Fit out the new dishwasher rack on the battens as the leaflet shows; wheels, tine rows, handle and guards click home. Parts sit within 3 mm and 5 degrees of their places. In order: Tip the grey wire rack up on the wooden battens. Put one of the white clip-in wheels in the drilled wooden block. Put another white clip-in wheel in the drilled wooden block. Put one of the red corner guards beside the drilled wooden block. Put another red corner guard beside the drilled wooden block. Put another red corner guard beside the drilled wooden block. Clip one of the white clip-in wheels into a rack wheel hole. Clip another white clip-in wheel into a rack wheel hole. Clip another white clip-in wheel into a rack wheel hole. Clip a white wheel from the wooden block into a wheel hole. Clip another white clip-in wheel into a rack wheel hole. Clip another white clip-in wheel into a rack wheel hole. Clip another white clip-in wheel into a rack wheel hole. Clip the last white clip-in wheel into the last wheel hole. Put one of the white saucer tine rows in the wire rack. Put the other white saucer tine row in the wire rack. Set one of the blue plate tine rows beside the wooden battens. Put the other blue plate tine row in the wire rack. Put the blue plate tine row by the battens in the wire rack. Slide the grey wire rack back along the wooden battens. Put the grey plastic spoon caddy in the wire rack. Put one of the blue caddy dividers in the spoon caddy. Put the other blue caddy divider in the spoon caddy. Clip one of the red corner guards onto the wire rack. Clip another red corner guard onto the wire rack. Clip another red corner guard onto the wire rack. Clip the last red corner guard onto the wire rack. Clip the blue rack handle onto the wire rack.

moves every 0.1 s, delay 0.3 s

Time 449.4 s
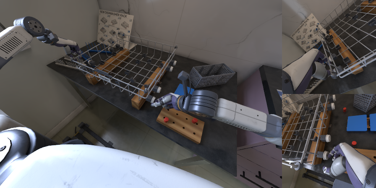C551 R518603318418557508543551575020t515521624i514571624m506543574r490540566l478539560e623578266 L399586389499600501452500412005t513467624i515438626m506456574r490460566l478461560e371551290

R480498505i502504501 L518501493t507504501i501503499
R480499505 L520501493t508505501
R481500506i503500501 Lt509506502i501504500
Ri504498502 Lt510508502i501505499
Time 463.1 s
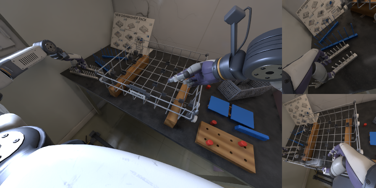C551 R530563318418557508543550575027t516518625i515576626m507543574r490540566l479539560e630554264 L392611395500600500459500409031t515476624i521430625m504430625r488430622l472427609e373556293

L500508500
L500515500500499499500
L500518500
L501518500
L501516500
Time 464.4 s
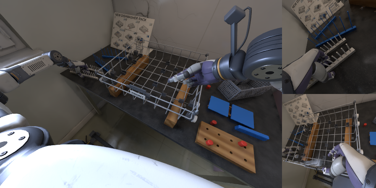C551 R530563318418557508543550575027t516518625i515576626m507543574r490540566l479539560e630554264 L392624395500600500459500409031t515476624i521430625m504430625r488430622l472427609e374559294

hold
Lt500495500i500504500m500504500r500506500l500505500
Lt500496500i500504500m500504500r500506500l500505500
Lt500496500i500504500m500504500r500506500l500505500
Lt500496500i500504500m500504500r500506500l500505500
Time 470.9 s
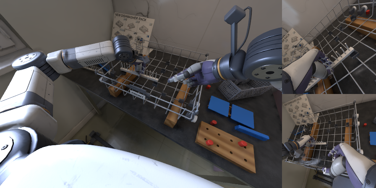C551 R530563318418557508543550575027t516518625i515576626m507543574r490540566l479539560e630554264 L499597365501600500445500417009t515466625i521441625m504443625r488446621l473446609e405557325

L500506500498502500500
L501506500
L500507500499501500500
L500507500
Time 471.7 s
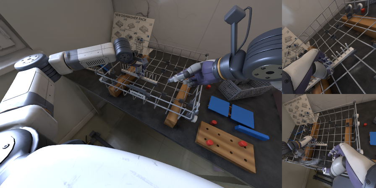C551 R530563318418557508543550575027t516518625i515576626m507543574r490540566l479539560e630554264 L500601365500600495440496420009t516466625i521441625m504443625r488446621l473446609e405559325

hold
hold
Lt502468485i499519492m501508496r500503499
Lt505453471i499528486m501513493r500505498
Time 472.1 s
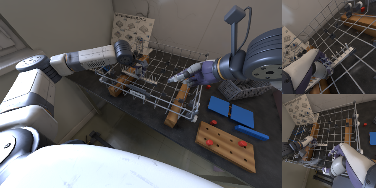C551 R530563318418557509543550575027t516518625i515576626m507543574r490540566l479539560e630554264 L500603365500600496440496420008t515466625i521442625m504443625r488446621l473446609e405560325

L499504500t507449465i499531483m501515492r501506497
L499505501i500532483r501507497
L500506501
L500508501m502515492r501506497
L499512501
L499515501
L499517501499499501500t508449464i499530484m502513493
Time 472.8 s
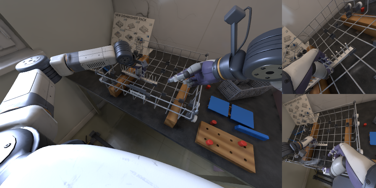C551 R530563318418557509543550575027t516518625i515576626m507543574r490540566l479539560e630554264 L500604366500600496440497420007t516465624i520442625m503444624r488446621l473446609e405560325

L499520501
L499521501
L499522501
hold
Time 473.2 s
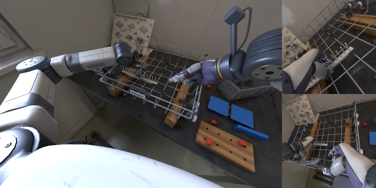C551 R530563319418557509543550576027t516518625i515576626m507543574r490540566l479539560e630554265 L500604366501600497440498420006t516465624i520442625m502444624r488447621l473446609e405561326

L499521501
L499515501
L499508501e501496501
L499503501e501495501
L499498501
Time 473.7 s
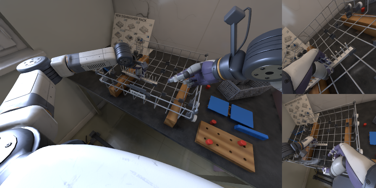C551 R530563319418557509543550576027t516518625i515576626m507543574r490540566l479539560e630554265 L500604366501600498440499420006t516465624i520442625m502445623r488447620l473446609e405561326

L499496501
L499495501
hold
hold
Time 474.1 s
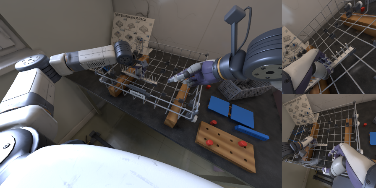C551 R530563318418557508543550575027t516518625i515576626m507543574r490540566l479539560e630554264 L500604365500600496440496420007t516465624i521442625m502444624r488446621l473446609e405559325

hold
L499497501t503470487i499516494m502507497r500503499
L499499501t500501500i500501500m500501500r500501500
L499500501t500502500i500498500m500498500r500498500l500498500
Lt500504500i500496500m499496500r500496500l500495500
Lt499507500i500492500m500491500r500493500l500489500
Lt499506500i501492500r500493500
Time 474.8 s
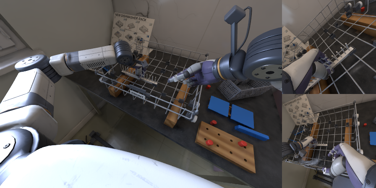C551 R530563318418557508543550575027t516518625i515576626m507543574r490540566l479539560e629554264 L500604365500600496440497420010t517467625i520441626m502444625r488446621l473446609e405560325

Lt499503500i501497500m501495501r500493500l500491500
Lt499499500m502499501r500495500
Li500502500
L500497500
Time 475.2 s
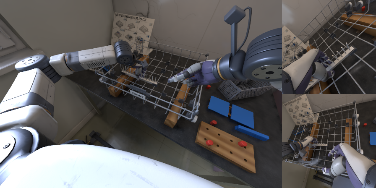C551 R530563318418557508543550575027t516518625i515576626m507543574r490540566l479539560e630554264 L499604365500600496441496420023t516473625i520434626m502436625r488439621l473437609e405560325

L500492500
L501484499
L500477499
L496470501
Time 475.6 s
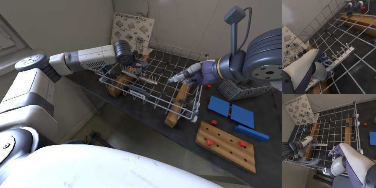C551 R530563318418557508543550575027t516518625i515576626m507543574r490540566l479539560e630554264 L499603365500600496441496419022t515472625i521435626m503435625r488435621l473432609e405559325

L490467503t500504500i500496500m500495500r500495501l500496500
L479469506
L469473509500499500500i500496500r500496500
L461476511
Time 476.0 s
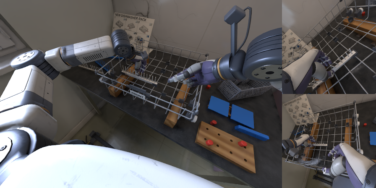C551 R530563318418557508543550575027t516518625i515576626m507543574r490540566l479539560e630554264 L498592365500600496441496420022t515472625i521435626m504435625r488434621l473432609e405556325

Re500500500 L456478512501499500500l500499500e474490480
L454479513
L454480513500499500500
L455480513500498500500
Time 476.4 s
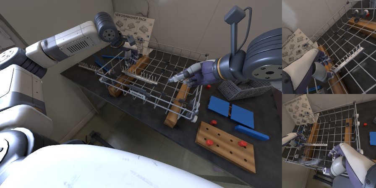C551 R530563318418557508543550575027t516518625i515576626m507543574r490540566l479539560e630554264 L484581369500600496442497419031t515476625i521430626m503430626r488430621l473428609e397552321

L454480513
L455481513501499501500
L456485513
L457494516500499500500
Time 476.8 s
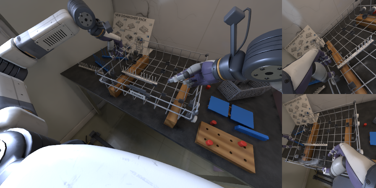C551 R530563318418557508543550575027t516518625i515576626m507543574r490540566l479539560e630554264 L464572375500600497443498418031t515476625i521430626m503430626r488430621l473428609e387549312

L459505519500498500500
L461516521
L462523523501499500500
L463527523501499500500e494504494
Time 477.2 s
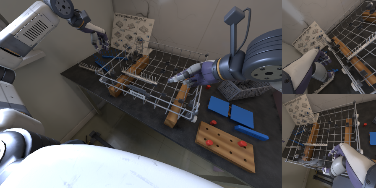C551 R530563318418557508543550575027t516518625i515576626m507543574r490540566l479539560e630554264 L445567381500600497445498417031t515476625i521430626m503430626r488430621l473428609e382549306

L463528523501498500500e496504496
L464527523e499504499
L464527524501499500500
L464528524501499500500
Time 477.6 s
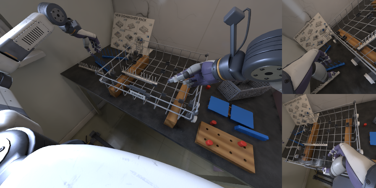C551 R530563318418557508543550575027t516518625i515576626m507543574r490540566l479539560e630554264 L429578391500600498446498416031t515476625i521430626m503430626r488430621l473428609e379551302

L463529523
L463527523501498500500
L464527523
L468527521
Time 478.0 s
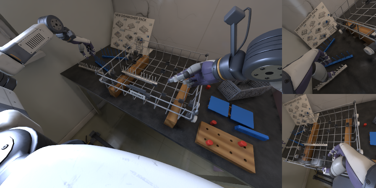C551 R530563318418557509543550575027t516518625i515576626m507543574r490540566l479539560e630554264 L415588400500600499448499415031t515476625i521430626m503430626r488430621l473428609e380553303

L473528518501499501500
L482526512
L490522506
L496516502
